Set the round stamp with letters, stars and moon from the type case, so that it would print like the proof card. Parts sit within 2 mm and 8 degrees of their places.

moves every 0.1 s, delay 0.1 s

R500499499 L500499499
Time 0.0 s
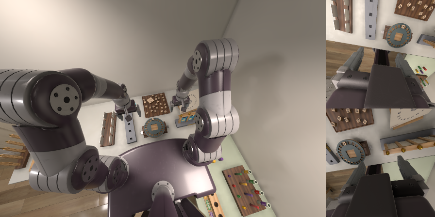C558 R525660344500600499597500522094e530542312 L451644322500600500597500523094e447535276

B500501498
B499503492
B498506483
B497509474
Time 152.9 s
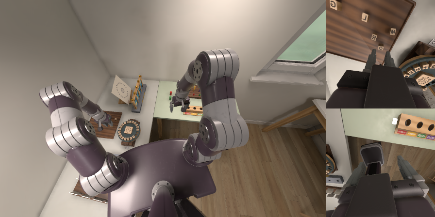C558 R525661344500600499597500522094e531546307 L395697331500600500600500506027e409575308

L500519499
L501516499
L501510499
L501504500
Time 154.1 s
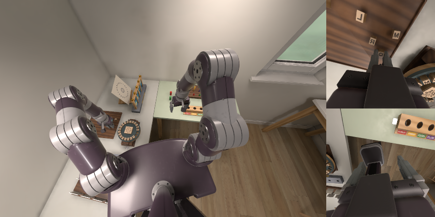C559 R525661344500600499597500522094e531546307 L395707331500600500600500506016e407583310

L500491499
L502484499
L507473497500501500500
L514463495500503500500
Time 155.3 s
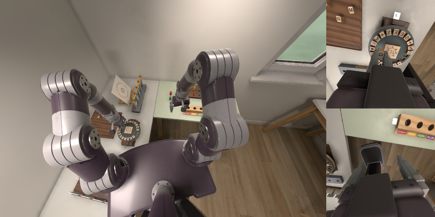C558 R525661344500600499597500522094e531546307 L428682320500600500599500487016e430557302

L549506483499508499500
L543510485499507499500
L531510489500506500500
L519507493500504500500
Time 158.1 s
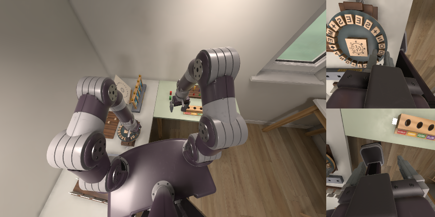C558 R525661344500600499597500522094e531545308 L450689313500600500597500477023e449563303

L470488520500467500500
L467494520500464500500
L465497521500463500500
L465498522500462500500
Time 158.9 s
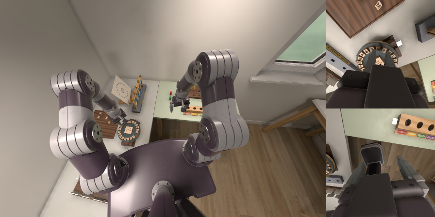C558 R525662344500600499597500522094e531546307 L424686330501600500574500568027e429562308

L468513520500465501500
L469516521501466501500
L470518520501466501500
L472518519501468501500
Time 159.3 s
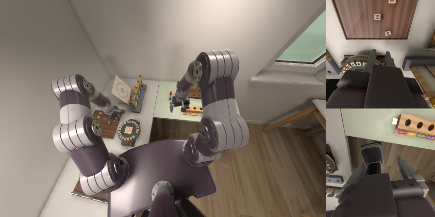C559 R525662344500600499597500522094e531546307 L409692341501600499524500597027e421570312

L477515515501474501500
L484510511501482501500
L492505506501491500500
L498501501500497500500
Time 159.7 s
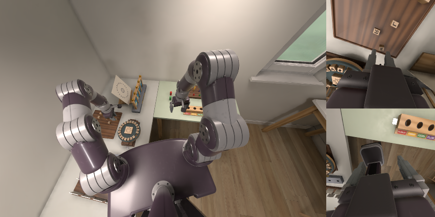C559 R525662344500600499597500522094e531546307 L401698347500600500490500600027e415579314

hold
hold
hold
hold
L500508500
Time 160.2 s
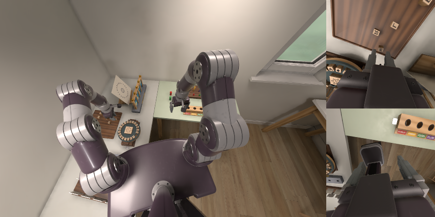C559 R525662344500600499597500522094e531546307 L400698347500600499489501599027e414580315

L500517499501500501500
L500516499
L500510499
L500506499
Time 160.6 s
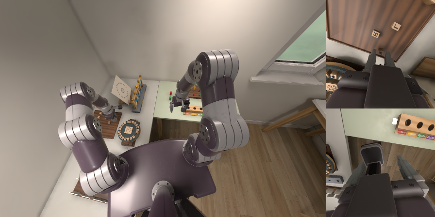C559 R525662344500600499597500522094e531546307 L400703347500600500489500599027e414584316

L501503499
L501501499
L501500499500501500473
L500499499
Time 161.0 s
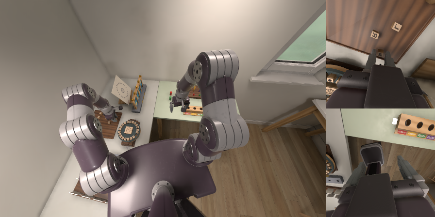C559 R525662344500600499597500522094e531546307 L400705347499600500489500599027e414586316

L500499499500500500500
hold
L501498499
L501491499
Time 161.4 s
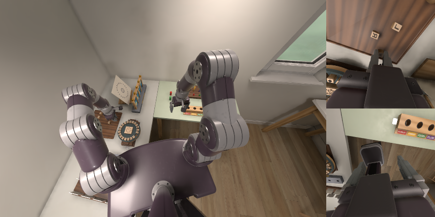C559 R525662344500600499597500522094e531546307 L400705347500600500490500599016e414586316

L501484499500501500500
L503475497500504500500
L507469493500509500500
L513468489500516500500
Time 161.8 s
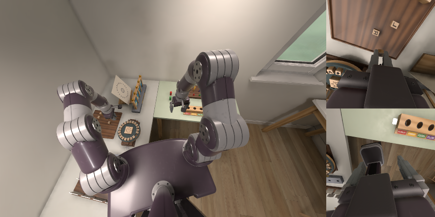C559 R525662344500600499597500522094e531546307 L401698346499600501494499600016e415581315

L518472486499523500500
L522475484499528500500
L524479482499530500500
L526484480499533499500
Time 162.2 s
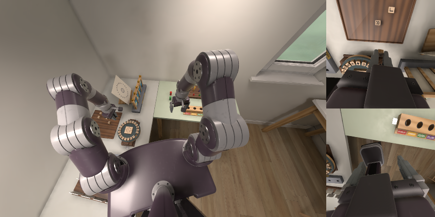C559 R525662344500600499597500522094e531546307 L409686340499600501528500596016e420568310

L528487479499535499500
L529491478500537499500
L529493478500537500500
L529496477500538500500
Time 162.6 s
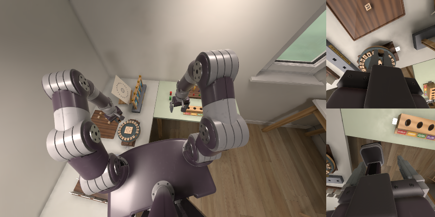C559 R525662344500600499597500522094e531546307 L420682331500600501572500569016e427560306

L529497477499538500500
L530498477499538500500
L530499478500537499500
L529501478500537499500
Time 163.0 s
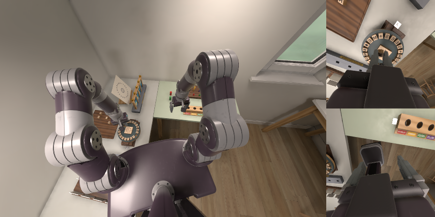C558 R525662344500600499597500522094e531546307 L432680322500600501598500521016e434556303

L528503478499537500500
L528506479500537500500
Re500500499 L527509479500534500500e520506508
L521509483500527500500
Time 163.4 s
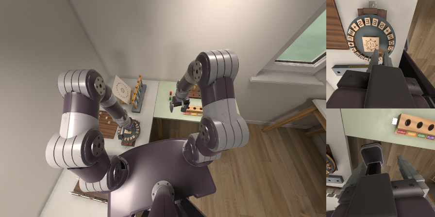C558 R525662344500600499597500522094e531546307 L444683313500600501594500467016e443556302

L515507488500518500500
L507504493500509500500
L502501497
hold
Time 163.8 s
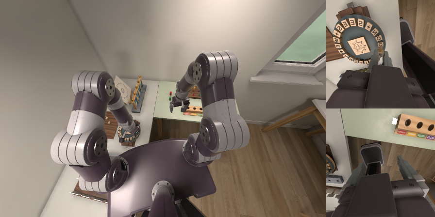C558 R525663344500600499597500522094e531547307 L449686309500600500584500446016e448559304

L500499499500500500500
hold
Re501504495 L500500499e499501495
L499505499
L499510499
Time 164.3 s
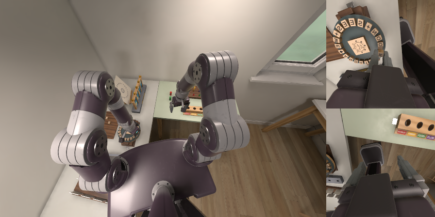C558 R525662344500600499597500522094e531546306 L449685309500600500584500446016e448558303

L499510500500500500500
L500508500
L500505499
L500504498
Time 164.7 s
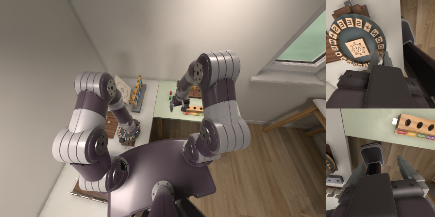C558 R525661344500600499597500522094e531546306 L449688309500600500584500446016e448561305

L500503499
hold
hold
L500500499500500500510
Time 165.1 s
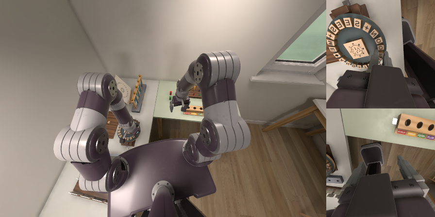C558 R525661344500600499597500522094e531546306 L449690309500600500584500446016e448562307

L500500499500500500507
hold
hold
L500498499
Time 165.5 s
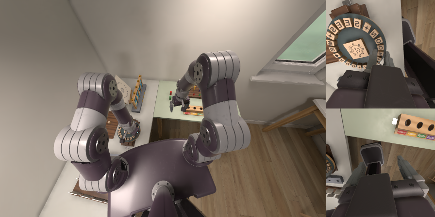C558 R525661344500600499597500522094e531546306 L449690309500600500584500446023e448563307

L500493499
L500486500
L497477502
L494472506500500500540
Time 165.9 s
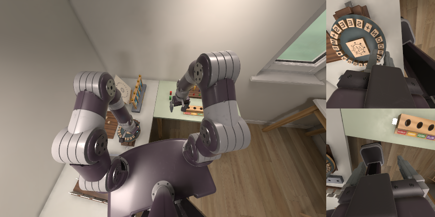C559 R525661344500600499597500522094e531546306 L449686309500600500584500446023e448560305

L491473512500500500540
L488477518500500500537
L485480522
L484481522
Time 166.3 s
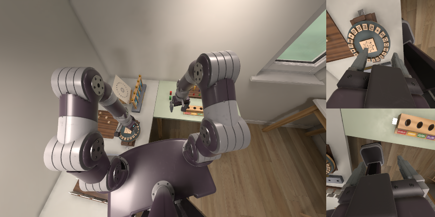C558 R525661345500600499597500522094e531546306 L445675316500600500584500446070e445551298

L486484520
L489487516
L493492509
hold
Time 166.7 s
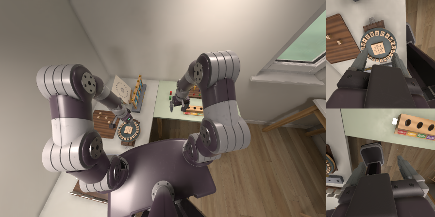C558 R525661344500600499597500522094e531546306 L439669324500600500584500446070e441548296

hold
L500500499500500500500
hold
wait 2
L501499499
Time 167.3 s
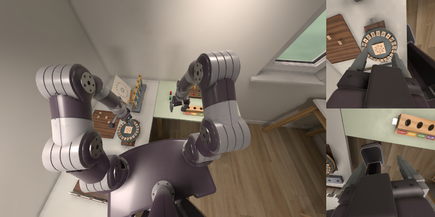C558 R525661344500600499597500522094e531546306 L439669324500600500584500446070e441548296

hold
hold
hold
hold
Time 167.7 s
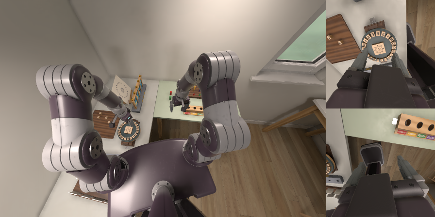C558 R525661344500600499597500522094e531546306 L439669324500600500584500446070e441548296

hold
hold
hold
hold
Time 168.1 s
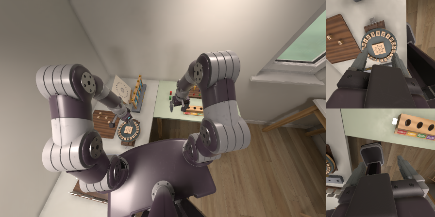C558 R525661344500600499597500522094e531546306 L439669324500600500584500446070e441548296

hold
hold
hold
hold
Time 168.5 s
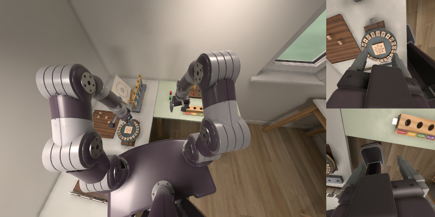C558 R525661344500600499597500522094e531546306 L439669324500600500584500446070e441548296

done
